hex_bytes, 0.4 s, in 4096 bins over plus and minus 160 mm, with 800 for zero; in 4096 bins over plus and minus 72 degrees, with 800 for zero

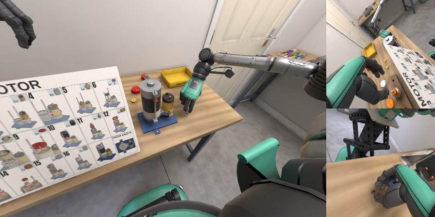R 146 376 346, 0 100 0, -53 0 -85, 13, tips 15 33 124, 25 61 125, 6 60 125, -10 42 61, -21 39 56. L -320 93 254, -1 100 0, -92 -1 -40, 36, tips 15 -21 124, 24 -73 125, 6 -72 125, -10 -40 66, -22 -39 59. Base. Camera 419, 4 75 66, 100 -5 0

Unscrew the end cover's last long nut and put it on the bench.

7FA802479803801B96D238008008008008008008008008008017FF8167FC8008218008008008008008009DC800800800800800800800800800800800800800800800800800800
